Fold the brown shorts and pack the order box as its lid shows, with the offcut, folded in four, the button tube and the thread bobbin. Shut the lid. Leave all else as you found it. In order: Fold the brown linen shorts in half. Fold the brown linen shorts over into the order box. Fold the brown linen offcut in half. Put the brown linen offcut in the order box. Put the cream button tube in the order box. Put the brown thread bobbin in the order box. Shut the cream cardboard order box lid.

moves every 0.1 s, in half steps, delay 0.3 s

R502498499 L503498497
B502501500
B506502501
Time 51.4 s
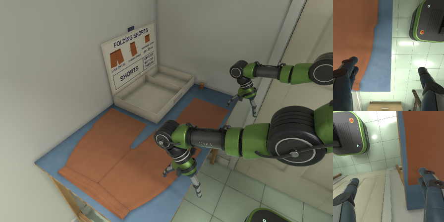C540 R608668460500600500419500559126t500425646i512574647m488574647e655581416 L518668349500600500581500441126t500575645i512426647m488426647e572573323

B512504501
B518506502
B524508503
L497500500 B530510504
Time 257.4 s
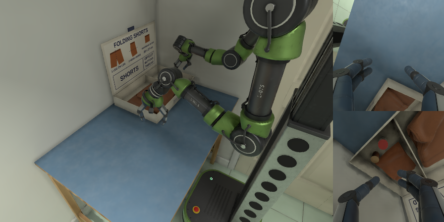C540 R530662563481594528410495457038t500472645i512527647m488527646e590603484 L488647413500600500401500512070t500545646i512457647m488457647e570610357

hold
R502498499
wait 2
R493488498502498503500t500491500i500509500m500509500
R485478493503496508500t500483500i500517500m500517500
R477468489506494511500t500479500i500521500m500521500
R476462488508494514500
R472458486509492516500
R468454487509492516500i500503500
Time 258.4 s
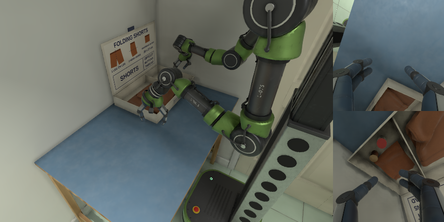C540 R528661563479594528411493455058t500462646i512537647m488537647e590603483 L488647413500600500401500512070t500545646i512457647m488457647e570610357

R464452484510490517500
R462450486511490519500
R459446485513490521500
R455442486514490519500
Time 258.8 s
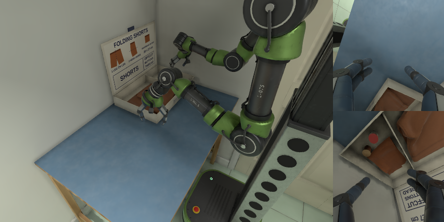C540 R523654561470590532414488451081t500450645i512549647m488549646e592605480 L488647413500600500401500512070t500545646i512457647m488457647e570610357

R454440484515490521500
R451440484517490523500
R449438485517490523500
R444436484518488524500
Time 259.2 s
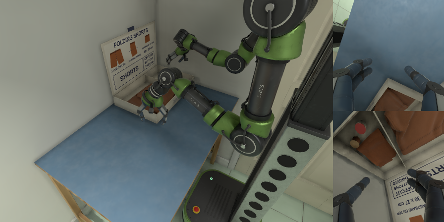C540 R515645559458583536418483445082t500450645i512549647m488549646e593606477 L488647413500600500401500512070t500545646i512457647m488457647e570610357

R441432487521488525500
R437430485522488526500
R434426484523488528500
R432426485526490528500
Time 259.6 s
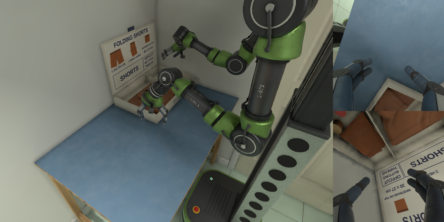C540 R506634557446573541424478438082t500450645i512549647m488549646e593606475 L488647413500600500401500512070t500545646i512457647m488457647e570610357

R431426487526490528500
R430430489526490528500
R431434491526490528500
R435440493526492525500
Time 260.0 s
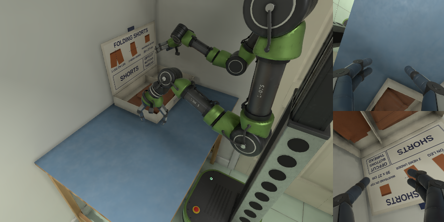C540 R494622555433558546432477431082t500450645i512549647m488549646e592606474 L488647413500600500401500512070t500545646i512457647m488457647e570610357

R439446495522494523500
R443450500521494522500
R447456502520496520500
R450460502519496519500
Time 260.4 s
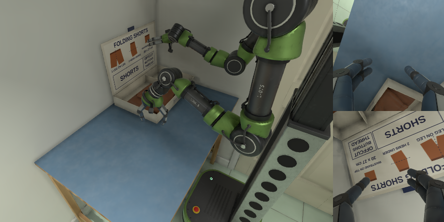C540 R482611554423540550439478424082t500450645i512549647m488549646e588605474 L488647413500600500401500512070t500545646i512457647m488457647e570610357

R452464503517498517500
R455466503515498517500
R460470502513498515500
R461472504513498515500
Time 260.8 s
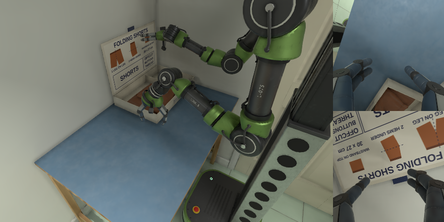C540 R473604555418526552443480420082t500450645i512549647m488549646e584603475 L488647413500600500401500512070t500545646i512457647m488457647e570610357

R465476506514498512500
R468478507511498512500
R472482506510500510500
R475484506509500508500
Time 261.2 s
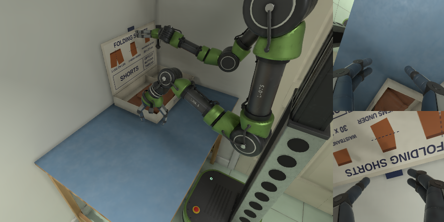C540 R465599555416515553445482418082t500450645i512549647m488549646e580601476 L488647413500600500401500512070t500545646i512457647m488457647e570610357

R478486507508500507500
R482490506505500506500
R488492504504500505500
hold
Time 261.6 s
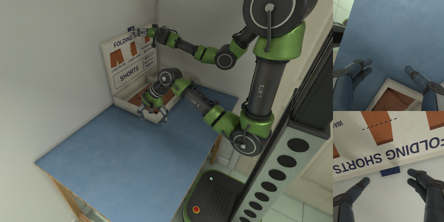C540 R460596557415507553447484417082t500450645i512549647m488549646e576599478 L488647413500600500401500512070t500545646i512457647m488457647e570610357

hold
hold
hold
hold
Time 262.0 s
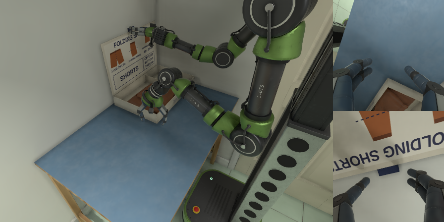C540 R458595558415504553447484417082t500450645i512549647m488549646e575598478 L488647413500600500401500512070t500545646i512457647m488457647e570610357

hold
R503500500
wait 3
R497498502501498502500t500505500i500496500m500495500
R490498507502498503500i500495500
R486498511504498505500t500501500i500500499m500499500
R483498510504498505500t500504500i500497500m500497500
R484498509504498505500t500501500m500499500
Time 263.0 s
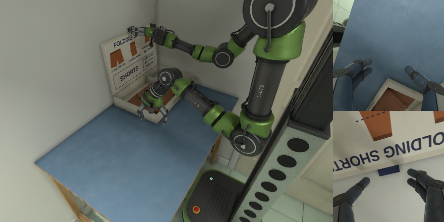C540 R458595558415503553448484416078t500452645i512548647m488547646e574597479 L488647413500600500401500512070t500545646i512457647m488457647e570610357

R486498508i500498500
R489498508502500503500i500499500
R489498508502500503500
R490498507
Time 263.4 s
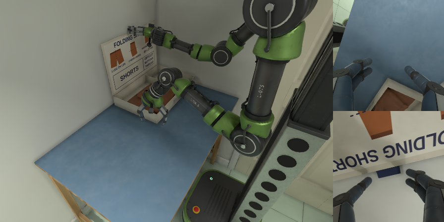C540 R454595560414500552449485415072t500455645i512545647m488544646e572596480 L488647413500600500401500512070t500545646i512457647m488457647e570610357

R492500506502498503500
R494498505
R495498504
R498496501501500502500
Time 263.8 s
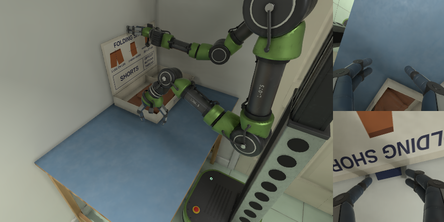C540 R452595562414498552449485415072t500455645i512544647m488544646e570594481 L488647413500600500401500512070t500545646i512457647m488457647e570610357

hold
hold
R500498500
hold
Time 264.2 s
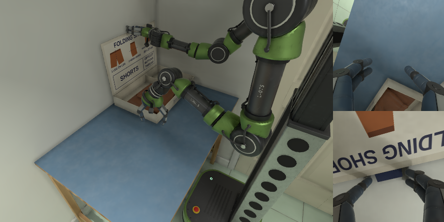C540 R452595562414497551450485415072t500455645i512544647m488544646e569593482 L488647413500600500401500512070t500545646i512457647m488457647e570610357

hold
R497498500
R494500499
hold
R494500499
Rt500500501
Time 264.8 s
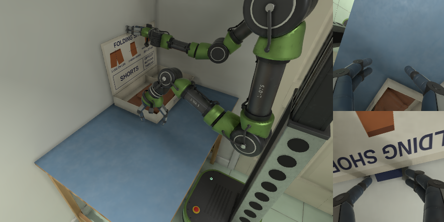C540 R451595562414497552449485415072t500455645i512544646m488544646e569593482 L488646413500600500401500512070t500545646i512457647m488457647e570610357

hold
hold
Rt500509500i500491500m500491500
Rt500502500i500498500m500498500
Rt500506500i500496500m500497500
